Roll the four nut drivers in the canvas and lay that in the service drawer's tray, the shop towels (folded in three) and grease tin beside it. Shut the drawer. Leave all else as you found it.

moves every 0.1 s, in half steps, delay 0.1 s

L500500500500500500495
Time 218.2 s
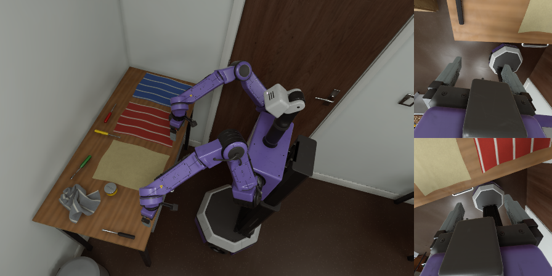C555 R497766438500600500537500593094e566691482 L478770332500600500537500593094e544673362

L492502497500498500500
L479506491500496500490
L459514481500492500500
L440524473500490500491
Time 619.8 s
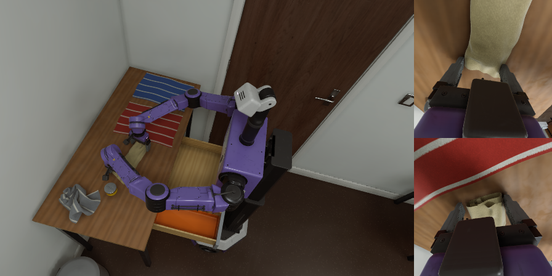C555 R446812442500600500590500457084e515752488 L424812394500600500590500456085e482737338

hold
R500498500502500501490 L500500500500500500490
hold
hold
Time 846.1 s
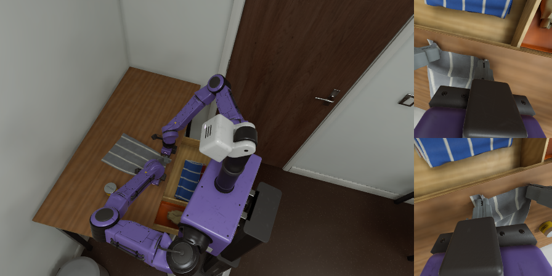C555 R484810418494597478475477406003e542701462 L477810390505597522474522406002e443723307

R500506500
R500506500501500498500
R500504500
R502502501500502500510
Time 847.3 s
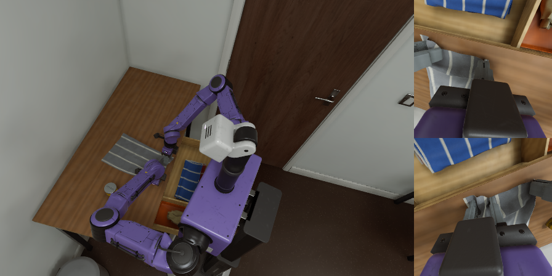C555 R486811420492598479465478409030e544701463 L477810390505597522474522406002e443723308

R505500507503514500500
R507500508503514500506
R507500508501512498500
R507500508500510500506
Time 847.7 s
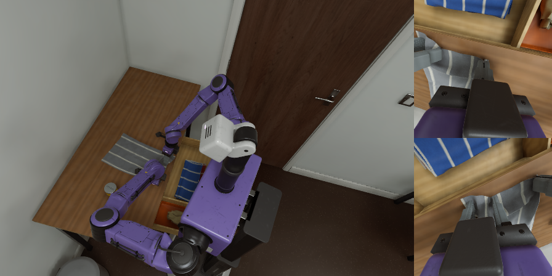C555 R487811421491598482458480412042e545701463 L477810390505597522474522406002e443723308

R505500507500510500500
R504500508500510500506
R504500508501510498500
R504502508501510498505
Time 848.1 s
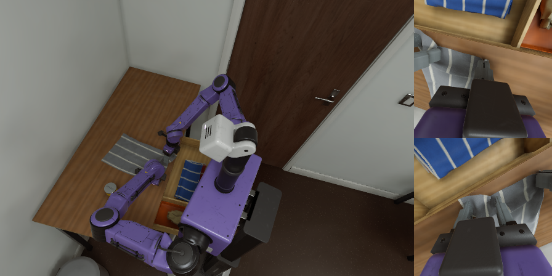C555 R488810422490598483452480415054e547701463 L477810390505597522474522406002e443723308

R504500508501510498500
R504500508500508500504
R504500508500508500500
R504500508500506500500
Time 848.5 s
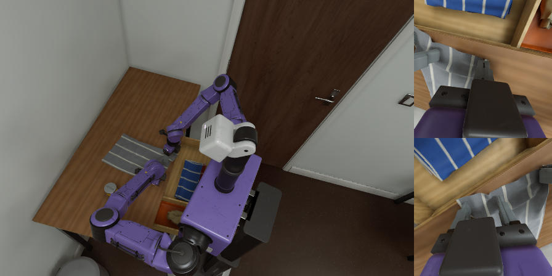C555 R489810424490598484447481418062e549701463 L477810390505597522474522406002e443723308

hold
R502500504500504500500
hold
hold
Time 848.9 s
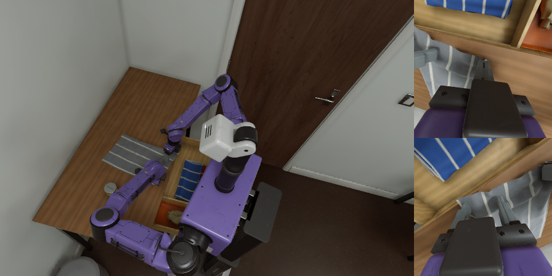C555 R489810425490598484444481419062e550701464 L477810390505597522474522406002e443723308

hold
R502500501501498498500
R503500505502496497495
R505498509506492492500
R509496512507490491492
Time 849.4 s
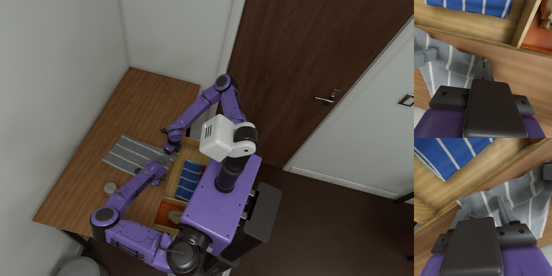C555 R489810425490598485444482419061e550701464 L477810390505597522474522406002e443723308

R509496512510488490500
R509498512512490491495
R507500511513488493500
R505502509514488495500
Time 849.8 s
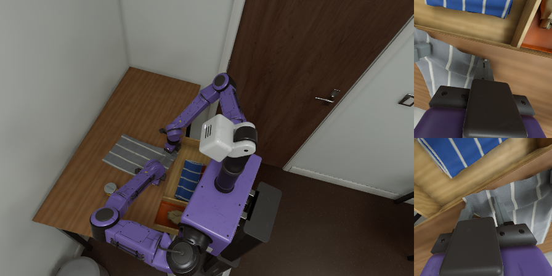C555 R491810428497599490449490415048e547698463 L477810390505597522474522406002e443723308

R505504507512490497500
R502504504511492499497
R500504503508494499500
R500506500506494499500
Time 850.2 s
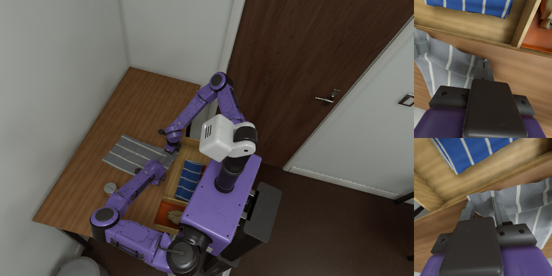C555 R492810429499600498454498411045e543697462 L477810390505597522474522406002e443723308

R500506500
hold
R500502500
hold
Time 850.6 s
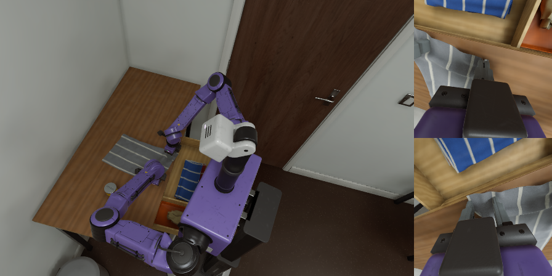C555 R492811429500600500457500410045e541697461 L477810390505597522474522406002e443723308

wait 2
R500500500500500500497
R500502500500500500496
R500504500
R501506498500500500503
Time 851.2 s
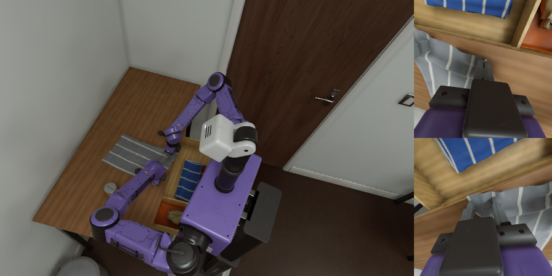C555 R492812429500600500457500410041e541697461 L477810390505597522474522406002e443723308

R501506498
R500506500
R500506500
hold
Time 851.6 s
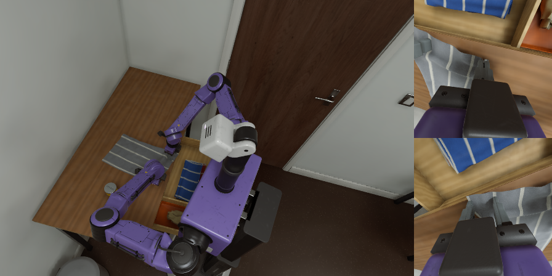C555 R492812429500600500457500410044e541697461 L477810390505597522474522406002e443723308

R500504500
hold
hold
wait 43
R500504500500500500497
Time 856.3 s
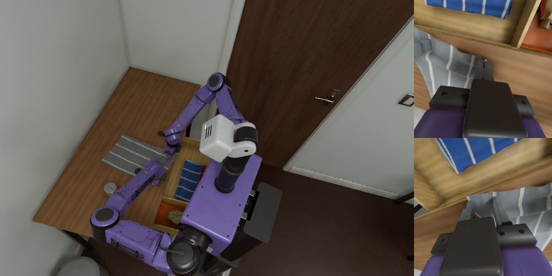C555 R492812429500600500457500410044e541697461 L477810390505597522474522406002e443723308

hold
hold
hold
R500504497500500500497
R498504496
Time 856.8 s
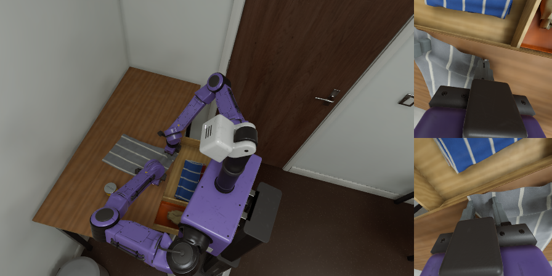C555 R492812429500600500457500410041e541697461 L477810390505597522474522406002e443723308

R498504493500500500495
R498504493
R498504493500500500495
R498504493
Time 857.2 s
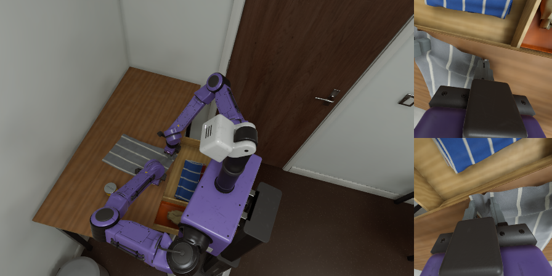C555 R491812428500600500457500410033e540697461 L477810390505597522474522406002e443723308

R496504492500500500495
R496504492
R496504492500500500495
R498504493
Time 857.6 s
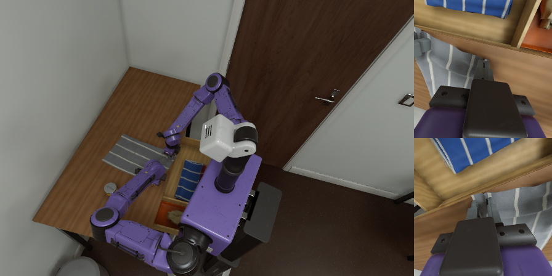C555 R491812427500600500457500410023e539697461 L477810390505597522474522406002e443723308

R498506493500500500495
R498504493
R498504493500500500493
R496506492500500500493
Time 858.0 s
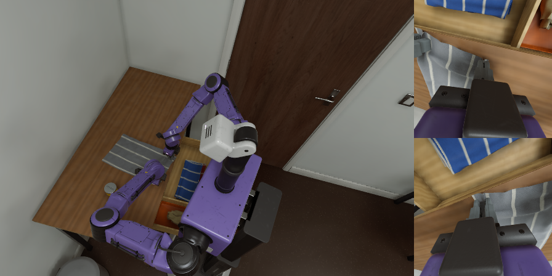C555 R490812426500600501457500410013e538697460 L477810390505597522474522406002e443723308

R498506493
R498504493
hold
hold
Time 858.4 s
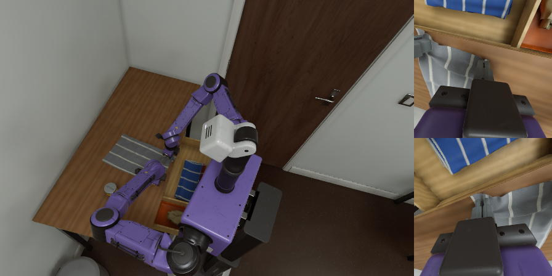C555 R490812425500600501456501410006e537697460 L477810390505597522474522406002e443723308

hold
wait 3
R498502499497500500500 L500498500498500499500
R498498499497498500500 L500496500497500498500
R498492499494496501500 L499490502494502498500
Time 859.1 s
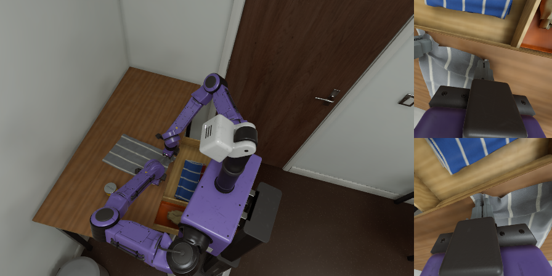C555 R490812424500600500456500410005e537698460 L477810390505598521474522406002e443723308

R498484499493494499500 L497484500493504499500
R497470500490492500495 L497474500490506500500
R494460501487490500500 L498466499487506500500e501480511
R493450499487488500500 L496456499487506497500e501478511
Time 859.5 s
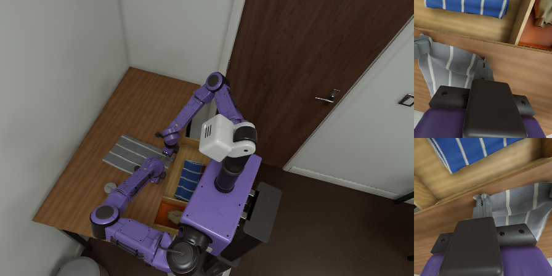C555 R489809424500600495460496408002e539696461 L476807390507598516472518406002e443721309

R492442501487490497500 L494448498487506495500e499476507
R490436500489490494500 L491442498488504493500e498470503
R487432500492492491500 L490436500491504493500e495470496
R483424502494492488500 L486428502493502489500
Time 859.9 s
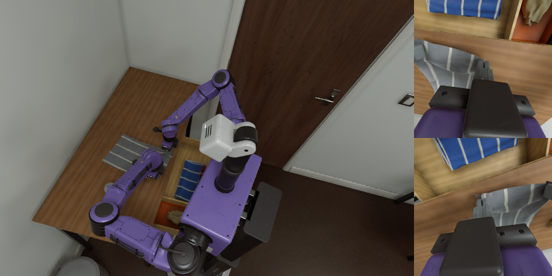C555 R487798425502599488466489407002e545693462 L475797390510599508469511405002e443716310

R480416502495494486500 L482420501494498488500
R473408502495496486500 L477410500494496485500
R470404502495496483500 L476404502495496483500e494464482
R470400502495496483500 L476398502495496483500e495462486
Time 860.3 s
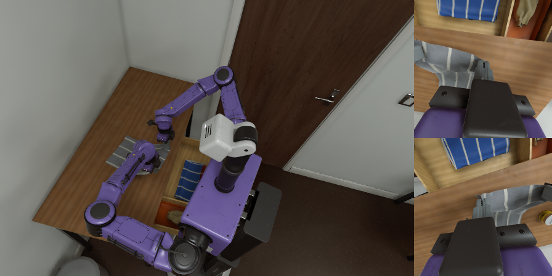C555 R484782425510598485468489406002e546687460 L472782390517598505471510405002e442709308

R473398502495496483500 L477398500495494483500e497462490
R479400501497496485500 L486398499494494485500e501456493
R486400502495496486500 L493400499494494488500e502458494
R492406501497496488500 L498404499496496489500
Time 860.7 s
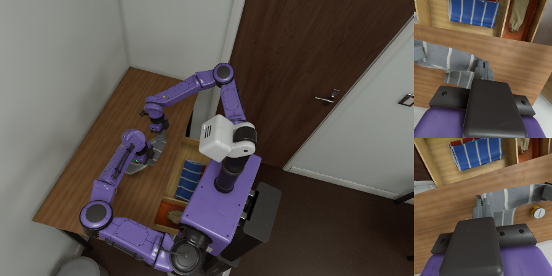C555 R479764426520596483470489405002e543680457 L468763390527596503475510404002e441702306

R496406502496496489500 L500406500496496489500
R497408500497496490500 L501408498497496490500
R497408500497496490500 L503408500497496490500
R497410500497496490500 L503410500497496490500e510460500
